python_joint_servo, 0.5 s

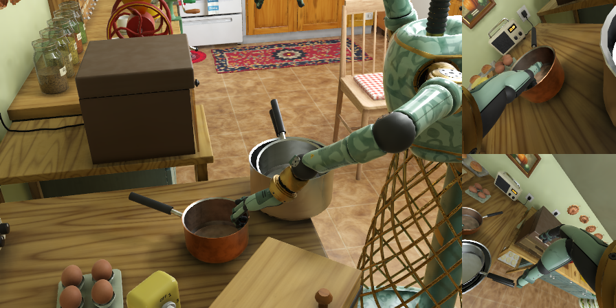R joints 163 -3 40 54 -30 -80 34, 414 -37 487, 0 0 -100, 100 0 0, 81, tips 13 -10 103, 18 89 104, 3 90 105. L joints 97 56 48 97 -138 -30 90, 466 255 58, 3 -17 -98, -98 -18 0, 0, tips 55 -80 68, 19 -68 88, 4 -72 93. Torso joints 678. Camera 431 1147 770, 8 -86 -51, -100 -7 -4
right.servo_j([2.843, -0.053, 0.692, 0.938, -0.526, -1.395, 0.588])
right.gripper.move(0.081)
right.move_thumb(0.013, -0.010, 0.103)
right.move_index(0.018, 0.089, 0.104)
right.move_middle(0.003, 0.090, 0.105)
left.servo_j([1.695, 0.984, 0.829, 1.690, -2.415, -0.517, 1.578])
left.gripper.move(0.000)
left.move_thumb(0.055, -0.080, 0.068)
left.move_index(0.019, -0.068, 0.088)
left.move_middle(0.004, -0.072, 0.093)
torso.move(0.678)

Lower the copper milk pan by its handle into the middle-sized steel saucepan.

right.servo_j([2.840, -0.056, 0.692, 0.934, -0.526, -1.395, 0.587])
left.servo_j([1.756, 1.211, 0.767, 1.769, -2.429, -0.497, 1.504])
left.move_index(0.020, -0.067, 0.088)
left.move_middle(0.004, -0.069, 0.093)
